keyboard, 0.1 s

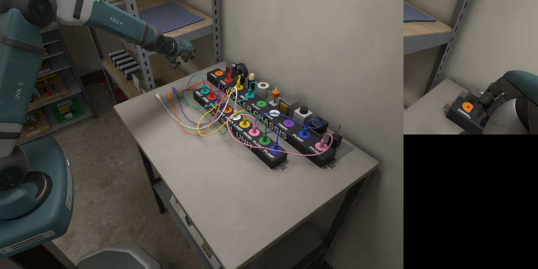R -111 536 955, -6 94 33, 79 -15 59, 11, tips 18 29 107, 17 66 108, 6 43 74. Base. Camera 1537, -5 69 72, 100 8 0

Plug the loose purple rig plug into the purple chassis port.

> a10 f17 w3 i1 e2 j2
